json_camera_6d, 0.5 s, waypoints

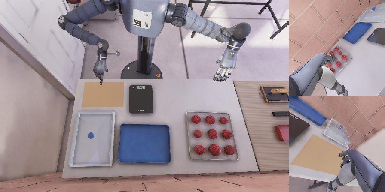R -286 -133 1054, -8 51 86, -23 83 -51, 72, tips 15 -12 123, 15 105 124, 6 44 74, -10 40 66, -21 39 60. L 411 -146 844, -5 39 92, 25 -89 39, 96, tips 15 12 123, 21 -106 124, 4 -106 125, -13 -107 122, -28 -104 102. Base. Camera 1001, 5 -39 -92
{"right": {"position": [-0.286, -0.133, 1.054], "rotation": [0.971, 0.234, -0.049, -0.225, 0.829, -0.512], "gripper": 0.072, "thumb": [0.015, -0.012, 0.123], "index": [0.015, 0.105, 0.124], "middle": [0.006, 0.044, 0.074], "ring": [-0.010, 0.040, 0.066], "little": [-0.021, 0.039, 0.060]}, "left": {"position": [0.411, -0.146, 0.844], "rotation": [-0.967, -0.251, 0.053, 0.251, -0.887, 0.387], "gripper": 0.096, "thumb": [0.015, 0.012, 0.123], "index": [0.021, -0.106, 0.124], "middle": [0.004, -0.106, 0.125], "ring": [-0.013, -0.107, 0.122], "little": [-0.028, -0.104, 0.102]}, "base": [0.000, 0.000, 0.000]}

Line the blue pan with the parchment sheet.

{"right": {"position": [-0.286, -0.128, 1.067], "rotation": [0.971, 0.233, -0.047, -0.224, 0.829, -0.513], "gripper": 0.052, "thumb": [0.015, 0.000, 0.125], "index": [0.015, 0.088, 0.126], "middle": [0.006, 0.044, 0.074], "ring": [-0.010, 0.041, 0.067], "little": [-0.021, 0.039, 0.060]}, "left": {"position": [0.411, -0.146, 0.844], "rotation": [-0.967, -0.251, 0.053, 0.251, -0.887, 0.387], "gripper": 0.096, "thumb": [0.015, 0.012, 0.123], "index": [0.021, -0.106, 0.124], "middle": [0.004, -0.106, 0.125], "ring": [-0.013, -0.107, 0.122], "little": [-0.028, -0.104, 0.102]}, "base": [0.000, 0.000, 0.000]}
